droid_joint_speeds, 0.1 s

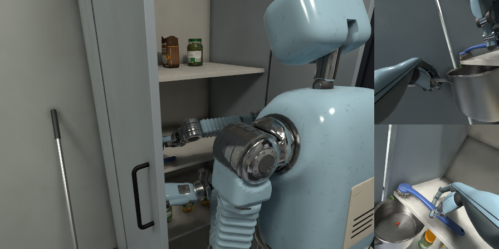R joints 74 15 -69 87 23 -65 80, 565 213 913, -2 20 -98, 95 31 4, 0, tips 20 72 128, 27 107 127, 5 66 95, -12 101 123, -28 130 106. L joints 4 6 -29 106 -78 -106 104, 412 276 838, 44 43 -79, 0 -88 -48, 0, tips 17 -85 123, 24 -97 126, 6 -93 126, -11 -94 122, -27 -113 107. Torso joints 381. Camera -234 456 1373, 84 -42 -34, -45 -89 -2

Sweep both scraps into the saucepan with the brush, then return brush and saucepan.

[-0.01, 0.00, 0.00, 0.05, -0.02, -0.04, 0.02, 1.00, 0.000, 0.000, 0.000, 0.000, 0.000, 0.000, 0.000, 0.000, 0.000, 0.000, 0.000, 0.000, 0.000, 0.000, 0.000, 0.00, 0.00, 0.00, 0.00, 0.00, 0.00, 0.00, 1.00, 0.000, 0.000, 0.000, 0.000, 0.000, 0.000, 0.000, 0.000, 0.000, 0.000, 0.000, 0.000, 0.000, 0.000, 0.000, 0.000]
